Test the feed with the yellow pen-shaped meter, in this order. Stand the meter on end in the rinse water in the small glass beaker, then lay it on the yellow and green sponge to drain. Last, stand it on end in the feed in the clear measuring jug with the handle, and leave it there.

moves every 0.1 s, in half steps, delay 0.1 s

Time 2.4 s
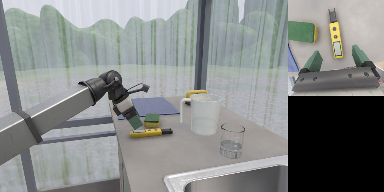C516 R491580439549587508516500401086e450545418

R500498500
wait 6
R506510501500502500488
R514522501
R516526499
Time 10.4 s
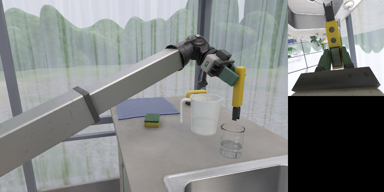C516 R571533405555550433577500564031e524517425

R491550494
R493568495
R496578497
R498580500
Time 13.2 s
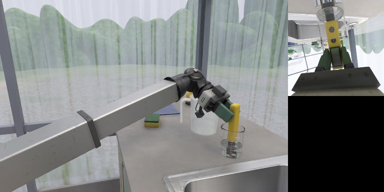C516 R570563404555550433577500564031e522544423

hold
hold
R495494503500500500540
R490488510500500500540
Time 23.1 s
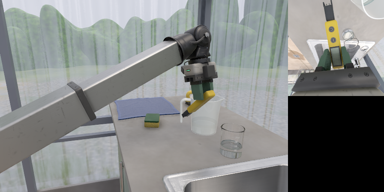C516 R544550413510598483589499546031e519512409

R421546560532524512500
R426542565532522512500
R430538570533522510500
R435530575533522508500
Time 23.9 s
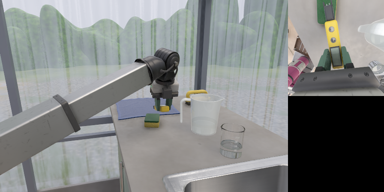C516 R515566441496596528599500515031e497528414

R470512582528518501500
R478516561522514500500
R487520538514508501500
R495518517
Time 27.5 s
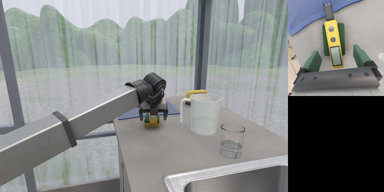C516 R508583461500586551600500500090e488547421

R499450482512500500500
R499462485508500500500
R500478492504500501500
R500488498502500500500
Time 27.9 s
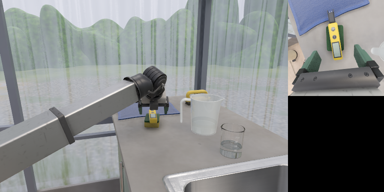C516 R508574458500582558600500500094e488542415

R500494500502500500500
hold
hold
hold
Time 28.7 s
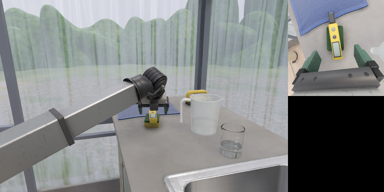C516 R508576457500579561600500500092e488544413

R500542502518500499500
R500526502512500500500
R500512502
hold
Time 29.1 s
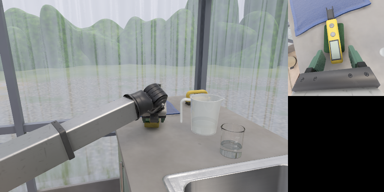C516 R508584458500570571600500500066e488556409

hold
hold
hold
hold
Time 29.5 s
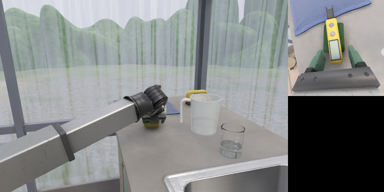C516 R508585458500570572600500500066e488556409

R498498502
hold
hold
hold
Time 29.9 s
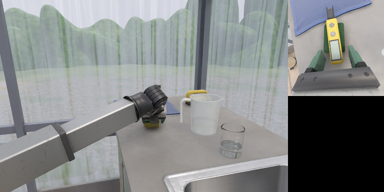C516 R508585458500570571600500500066e488556409

R500498502502500500460
R500498502502500500460
R500500500500500500460
R500500500498500500460
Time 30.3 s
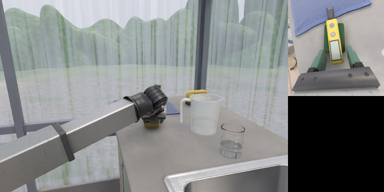C516 R508585458500569572600500500042e488557409

R500498500500500500490
R500498500500500500490
R500500500500500500490
hold
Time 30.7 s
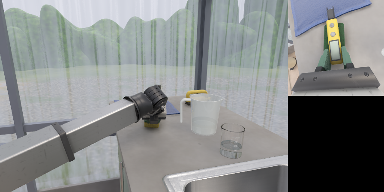C516 R508585458500569572600500500031e488557409

R500490502
R500476502
R504452503498498500500
R509426504494496499500
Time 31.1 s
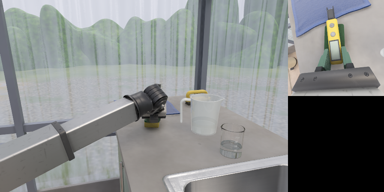C516 R508583458500570572600500500031e488555409

R519408508488492500500
R530404512482486499500
R542412516476480497500
R550424518472478497500
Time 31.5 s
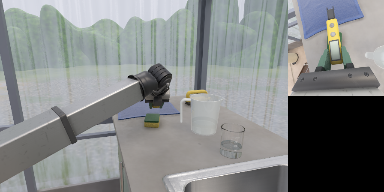C516 R511566459496575566600500506031e494537413

R552438518472476497500
R552448518472476495500
R552458518471476492500
R553462518471478492500
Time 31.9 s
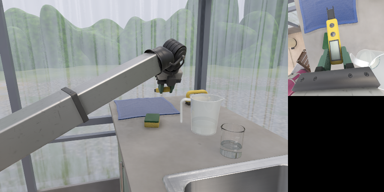C516 R522553463489587548597500523031e508519426

R553462518471478490500
R554464516472478488500
R552464514472478487500
R551464512472478487500
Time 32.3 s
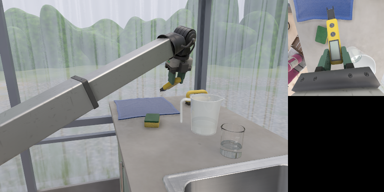C516 R533545466489596526592499539031e520508440

R549464509472480487500
R548462505470480484500
R547458499471482482500
R545454496471484480500
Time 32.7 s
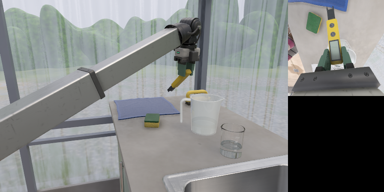C516 R544538468497600505585500552031e527499452

R543452490472486478500
R539452485472488478500
R535450478472490478500
R530446471470494476500
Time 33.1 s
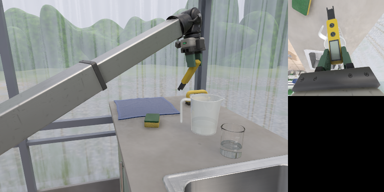C516 R553529466513598485579499561031e529491459

R525444464470496476500
R520444457470498476500
R519448453470500476500
R515456452470502474500
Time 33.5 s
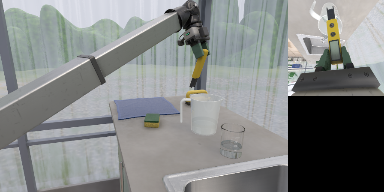C516 R559516457531587463577500564031e526484461

R515476456474502477500
R511504463477500481500
R509522475484500487500
R504526489
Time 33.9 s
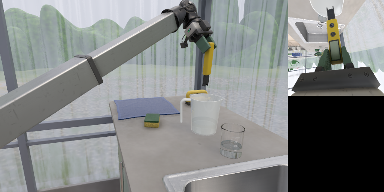C516 R562513449542575449577499563031e524487460

R501520496496500497500
hold
R500502502500500500500
hold
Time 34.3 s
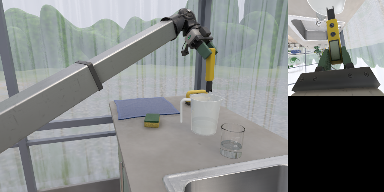C516 R563518448545571446577499564031e523493459

R500498500
R498504498
R499516496
R499538496
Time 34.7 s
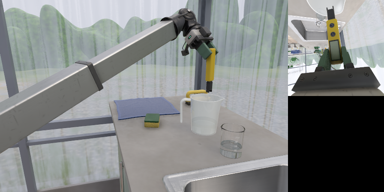C516 R563518447545572446577499563031e523493459

R499564496
R499584496498500502500
R498596498
R498598502500500500500
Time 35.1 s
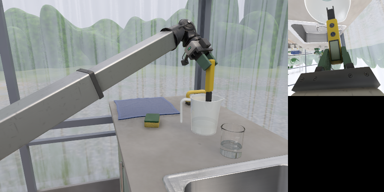C516 R563531446544571446577500563031e523505458

R498590502
R500576502
R500562500
R498546500
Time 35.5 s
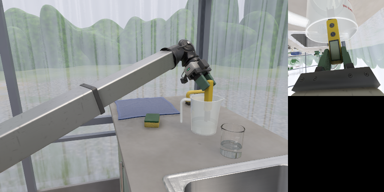C516 R563550446544571446577500563031e523523458

R498528500
R500514502
hold
hold
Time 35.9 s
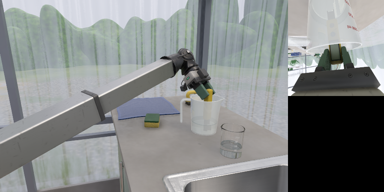C516 R563557446544571446577500563031e522530458

hold
hold
R500498500
R500500500
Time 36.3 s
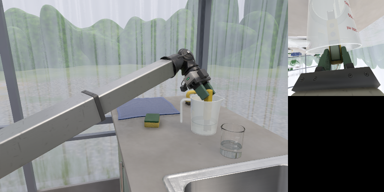C516 R563558446544571446577500563031e522530458

R500504500
R498504500
R498504500
R500502502
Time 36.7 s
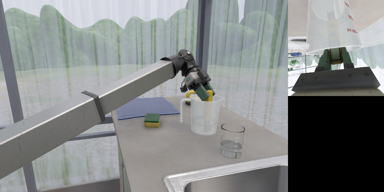C516 R563559446544571446577500563031e522531458

R500504502
R500498500
R500498500
hold
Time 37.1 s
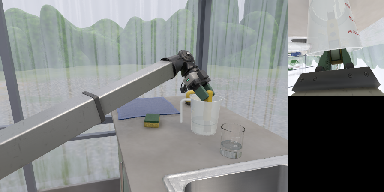C516 R563559446544571446577500563031e522531458

hold
hold
hold
R500498500500500500515
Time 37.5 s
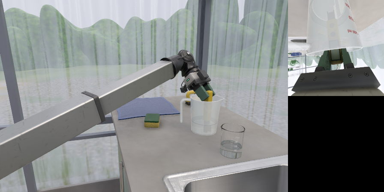C516 R563559446544571446577500563031e522531458

hold
hold
hold
hold
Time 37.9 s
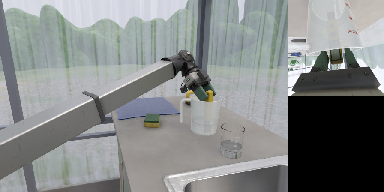C516 R563559446544571446577500563046e523531458

R497490504
R495478507
R489456514
R482436521
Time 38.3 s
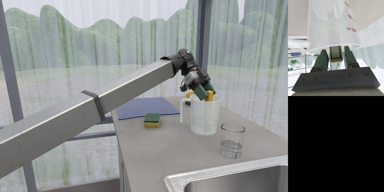C516 R562557447544571446577500563046e522529458

R471422533
R463418546500500500540
R459422553500500500540
R460428551500500500540
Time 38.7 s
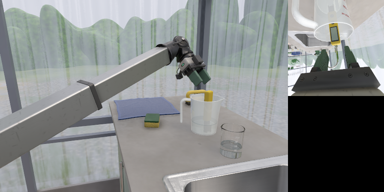C516 R557542453544572446577500564046e517516464

R466444540500500500540
R476464528500500500515
R489478514
R495490505
